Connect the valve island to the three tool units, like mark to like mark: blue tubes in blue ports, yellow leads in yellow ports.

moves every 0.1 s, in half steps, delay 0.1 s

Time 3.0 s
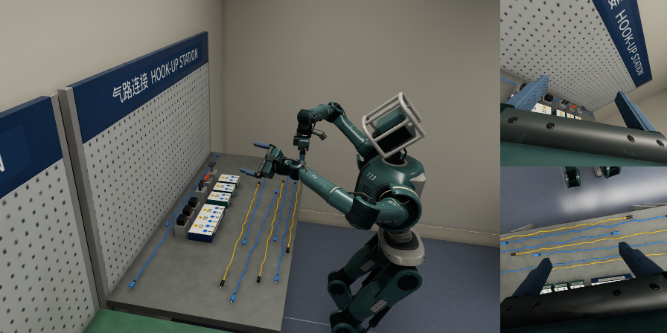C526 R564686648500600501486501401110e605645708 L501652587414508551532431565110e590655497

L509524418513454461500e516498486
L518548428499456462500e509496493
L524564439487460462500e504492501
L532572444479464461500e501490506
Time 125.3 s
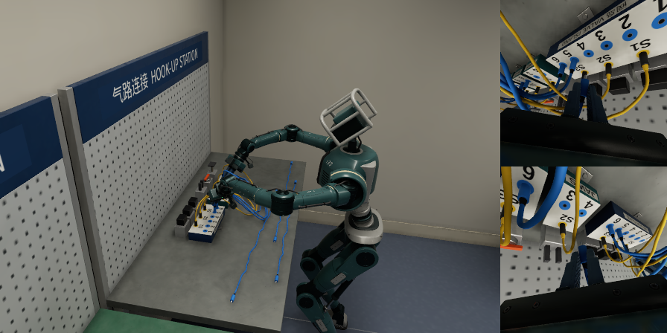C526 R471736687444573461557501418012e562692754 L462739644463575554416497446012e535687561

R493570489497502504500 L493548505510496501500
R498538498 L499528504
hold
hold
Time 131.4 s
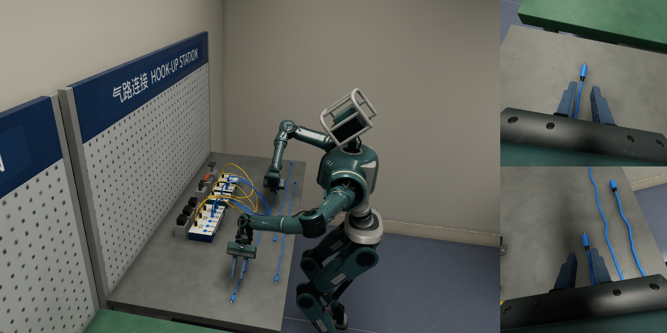C526 R542760712512571570599500483024e553680734 L493758535482571432403500526024e560692533

hold
R500500500
R500504502 L499502496
R505514521 L493514477
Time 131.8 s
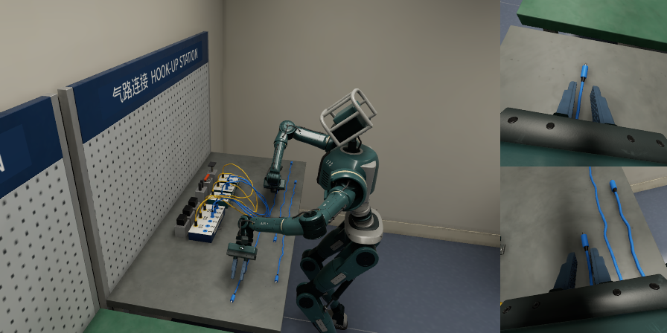C526 R542760712511571570599500484024e554680734 L493758535482571432403500526024e560692533

R511526542 L488528456
R510538548 L487536448
R508542543 L486540450
R506538531 L490540466
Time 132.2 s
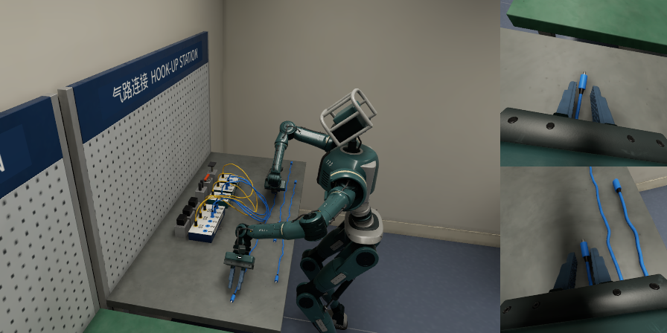C526 R544766720512571570599500483024e555682739 L490764526482571432403500525024e561694532

R504532517 L496532483
R501518506 L499518496
hold
L500504500
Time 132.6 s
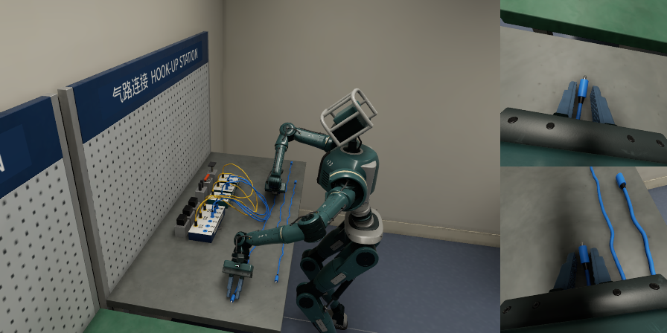C526 R545771723511571570599501483024e555685741 L489769523482571432403500525024e560695533

R500506500500500500476 L500504500500502500476
hold
hold
hold
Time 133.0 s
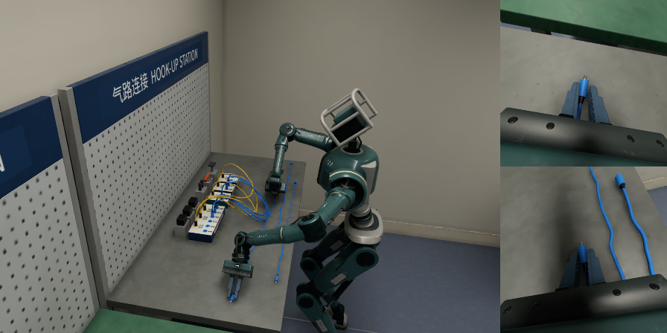C526 R545771723512570570599500483012e555686741 L489769523481571432404499526012e560695533

hold
hold
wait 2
R494486499491502505500 L501474508508494499500
R489462494483506510500 L497444520520490503500
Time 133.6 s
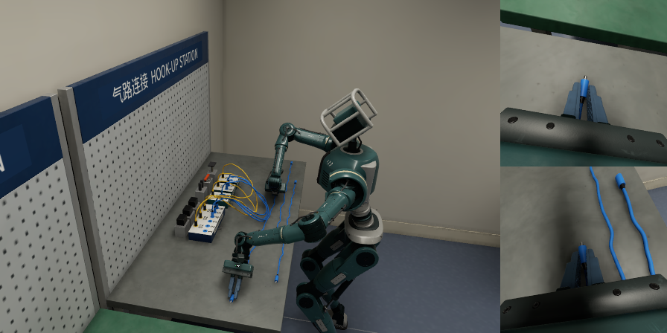C526 R544770723511572569599501483010e556685742 L489768523482572433403499525012e561695532

R485438490476512515500e534448547 L494416531528488506500
R483430488472514516500e540446548 L493410537532486504500
R477428487471514518500 L488416549534486504500
R474432486471512518500 L484428558533484506500
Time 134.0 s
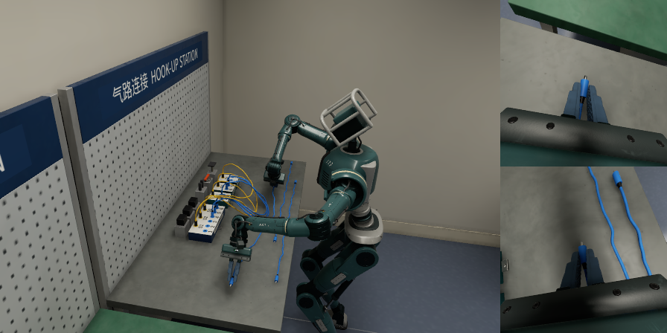C526 R540755721507585552596509473010e564674752 L488749531485585450401491514012e564691530

R470438484471512518500 L481440568535484507500
R462444483471514518500 L478450576535486507500e482476514
R456452482471514518500 L477464584534486504500
R450458479471512518500 L474472591534486504500
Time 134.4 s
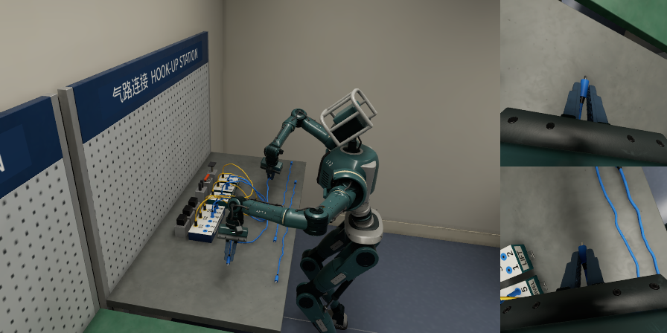C526 R533744718500594535592514463010e570670758 L484739545485594469401485502012e562687532

R442466478473512519500 L473482595533484506500
R437474476473514519500e503500504 L473486599533484506500
R433480473471514518500e500502502 L471486601535486507500
R429480473471512518500 L471484601535486507500
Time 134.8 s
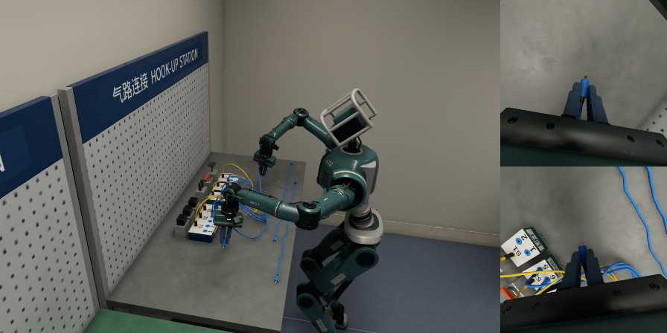C526 R521737713490598516585517450010e573670761 L478735566484598491402483487012e555685537

R429480475471512518500 L471484601533486506500
R427480474471512518500 L471484601533486506500
R427482474471512518500 L471482601535486507500e475496525
R429480473473514521500 L471482599535484507500
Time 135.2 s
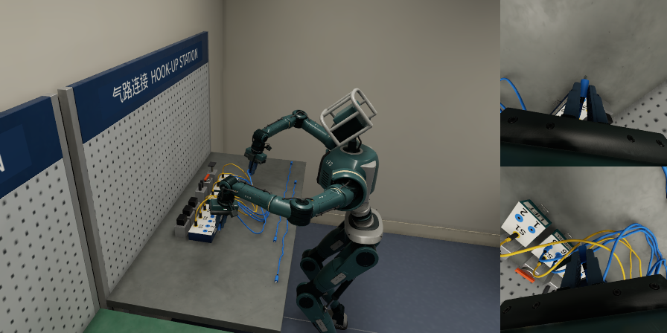C526 R503732706476597494577515438010e571674761 L471731591478596517406484471012e548684544

R429478473473514521500 L471480601535484507500
R429480475471512520500e489514492 L471482599533486506500
R428490477471512518500e489518492 L469486599533486506500
R432500477471514518500e485526492 L469494599535486507500
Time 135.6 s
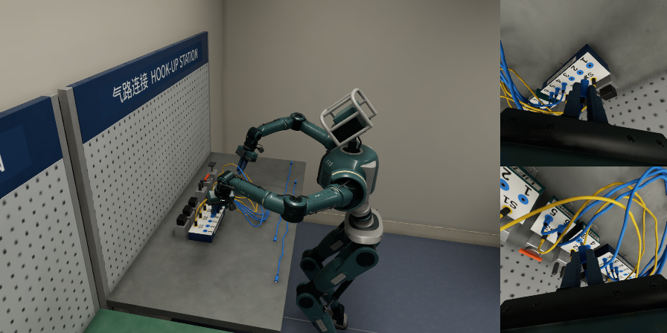C526 R490728701463591479569512429010e569676759 L466727609472589536410488458012e544685548

R436518478471514520500e486536496 L471514595535486507500
R442538480473512521500 L474536587533486506500
R450564481473512519500 L479564570528488506500e488538515
R458582484476512517500 L485584551522490505500e489540511
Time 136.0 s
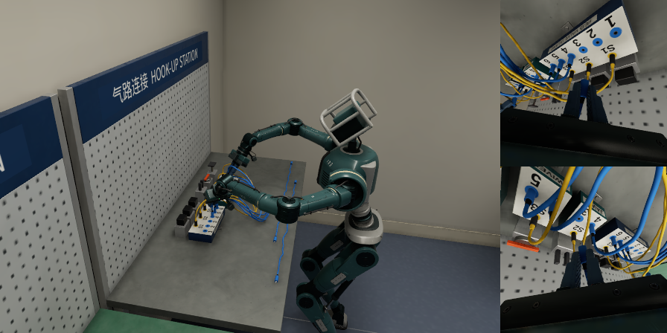C526 R475735696447577464560504420010e566686758 L459733631463575555415497447012e539692554

R473578490482508512500 L492584529514494504500
R486562496491504507500 L496568514
R496534497 L500536502502498500500
R502514498
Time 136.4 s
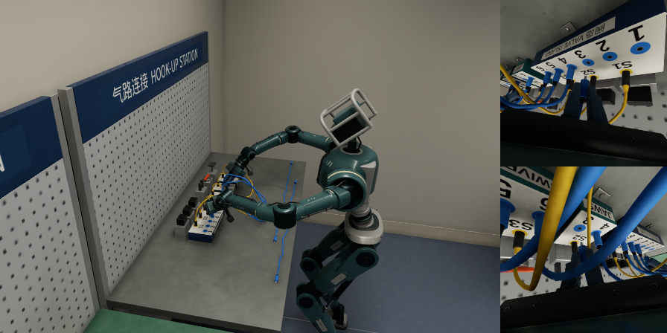C526 R471748695441570460556500417010e565695758 L458747635460571558417500444012e538699556

R502502500 L500502498500500500500
hold
L500500500
hold
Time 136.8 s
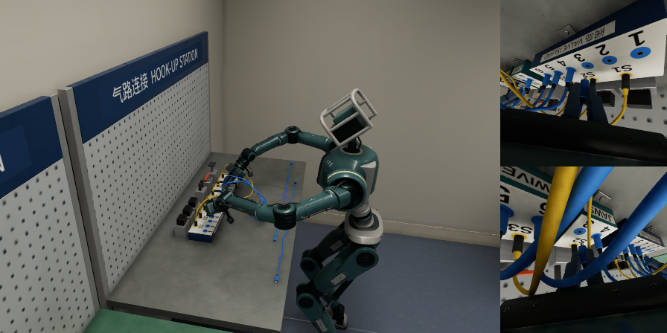C526 R471748695441571460556500417010e565695758 L458747635460571559417500444012e538699556

R500502500 L500500500
R500512500 L500512500
R500524500 L500522500
R500524500 L500522500
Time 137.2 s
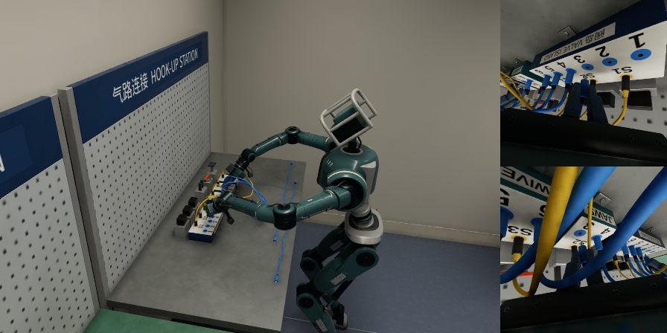C526 R471750695441571460556501417010e565696758 L458749635460571559417500444012e538699556

R500518500 L500516500
R500514500 L502512500
R500512500500500498500 L502510500
R502514502 L500512498498500498500
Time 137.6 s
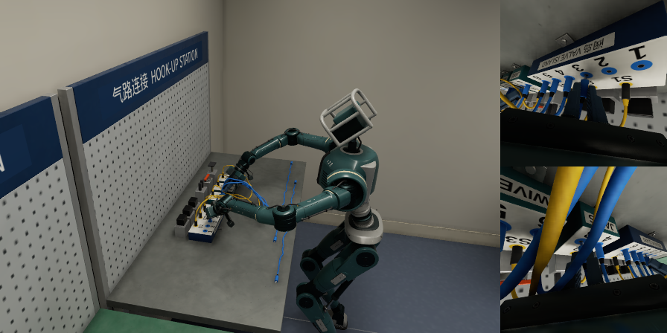C526 R471753695441571461556500417011e564698757 L458752635460571558417500444012e538701556

R502518502 L502516498
R502518502503500496500 L502516498
hold
hold
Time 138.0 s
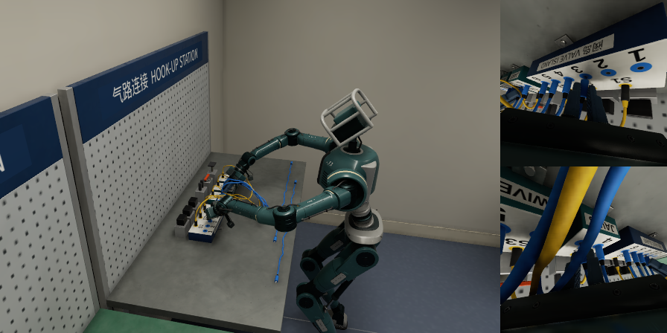C526 R471754695441571461556501417012e564699757 L458753635460570559417500444012e538702556

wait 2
R504530503503500494500e495502493 L504530499495500495500
R505546505503500492500e493508491 L504544497491500493500
R507558507506500489500 L507556495489502491500
R509570507508498485500 L507568493489502489500
